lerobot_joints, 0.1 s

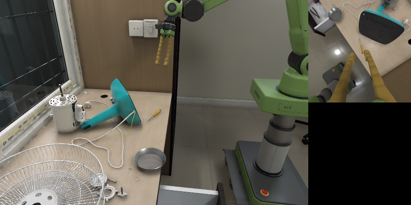R joints 84 24 117 19 80 117, 199 -746 283, 32 -14 -94, -40 -92 0, 30. Torso joints 197. Camera 1252 -644 606, -88 -12 -46, -13 99 0
{"j1.pos": 84.5, "j2.pos": 23.9, "j3.pos": 116.7, "j4.pos": 18.7, "j5.pos": 80.2, "j6.pos": 117.3, "grip.pos": 31, "t1.pos": 196.8}

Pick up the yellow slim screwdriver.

{"j1.pos": 84.4, "j2.pos": 24.0, "j3.pos": 116.7, "j4.pos": 18.6, "j5.pos": 80.2, "j6.pos": 117.2, "grip.pos": 31, "t1.pos": 196.8}
